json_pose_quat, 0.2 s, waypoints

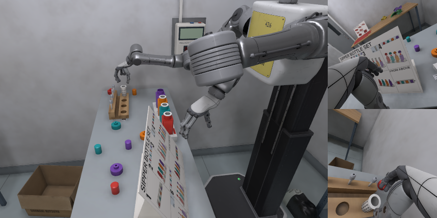R 715 -548 134, 0 1 -100, 87 -50 -1, 51, tips 13 17 134, 25 85 135, 6 84 135, -11 44 71. L 403 139 207, 0 0 -100, -94 -34 0, 104, tips 9 10 133, 25 -112 135, 6 -113 135, -11 -113 131. Base. Camera 623 790 696, -12 -85 -51, -99 14 1
{"right": {"position": [0.715, -0.548, 0.134], "rotation": [0.006, -0.866, -0.500, -0.001], "gripper": 0.051, "thumb": [0.013, 0.017, 0.134], "index": [0.025, 0.085, 0.135], "middle": [0.006, 0.084, 0.135], "ring": [-0.011, 0.044, 0.071]}, "left": {"position": [0.403, 0.139, 0.207], "rotation": [0.000, -0.817, 0.576, 0.002], "gripper": 0.104, "thumb": [0.009, 0.010, 0.133], "index": [0.025, -0.112, 0.135], "middle": [0.006, -0.113, 0.135], "ring": [-0.011, -0.113, 0.131]}, "base": [0.000, 0.000, 0.000]}

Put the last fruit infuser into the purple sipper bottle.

{"right": {"rotation": [0.001, -0.866, -0.500, -0.001]}}
